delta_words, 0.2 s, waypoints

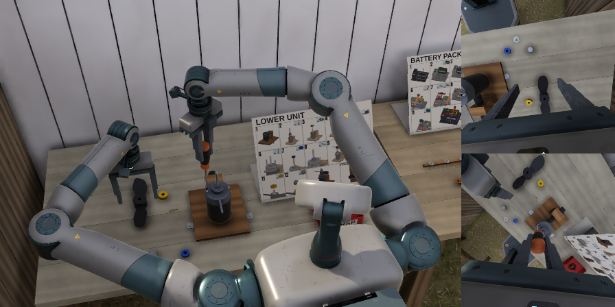R -113 1115 1136, -1 100 0, 65 0 76, 29. L -327 1259 1100, 0 100 0, -98 0 -18, 98. Camera 2287, -2 70 71, 100 3 0

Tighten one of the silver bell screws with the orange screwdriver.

R right 2 away 2 ccw 58 close 28 L left 1 down 1 ccw 1
